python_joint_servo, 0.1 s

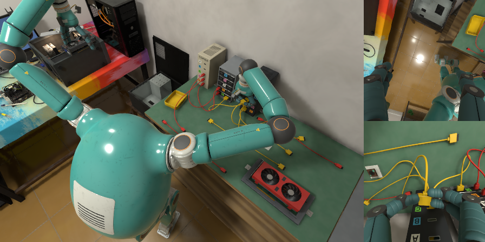R joints 121 94 -79 106 100 -90 -26, 511 -355 945, 12 -5 -99, 41 91 0, 16, tips 0 -17 129, 12 13 129, -12 17 131. L joints 47 146 5 83 -35 115 -77, 329 389 1221, 0 0 -100, 0 -100 0, 126, tips 0 75 145, 12 -74 147, -12 -74 147. Torso joints 362. Base. Camera -250 -402 1722, 55 28 -79, 41 -91 -4
right.servo_j([2.104, 1.639, -1.383, 1.851, 1.741, -1.571, -0.461])
right.gripper.move(0.016)
right.move_thumb(0.000, -0.017, 0.129)
right.move_index(0.012, 0.013, 0.129)
right.move_middle(-0.012, 0.017, 0.131)
left.servo_j([0.826, 2.553, 0.080, 1.456, -0.619, 2.008, -1.342])
left.gripper.move(0.126)
left.move_thumb(0.000, 0.075, 0.145)
left.move_index(0.012, -0.074, 0.147)
left.move_middle(-0.012, -0.074, 0.147)
torso.move(0.362)
base.move(0.000, 0.000, 0.000)

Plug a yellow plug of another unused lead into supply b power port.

right.servo_j([2.075, 1.579, -1.376, 1.733, 1.729, -1.547, -0.670])
right.gripper.move(0.001)
right.move_thumb(0.000, -0.009, 0.125)
right.move_index(0.012, 0.012, 0.129)
right.move_middle(-0.012, 0.006, 0.126)
left.servo_j([0.827, 2.553, 0.080, 1.457, -0.618, 2.009, -1.342])
